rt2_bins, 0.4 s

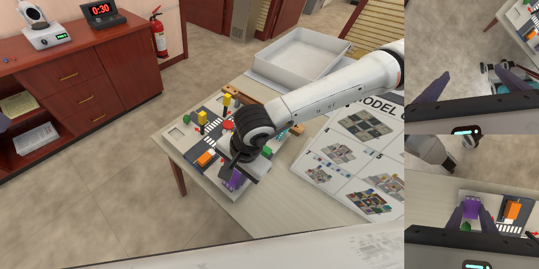R 329 -129 852, 0 0 -100, 79 62 0, 39. L 341 334 1163, 0 0 -100, 0 -100 0, 128. Base. Camera 144 -9 1345, 60 -8 -80, -13 -99 0

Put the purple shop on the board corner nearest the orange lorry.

0 128 128 122 128 128 128 185 128 128 128 128 128 128 0 128 128 128
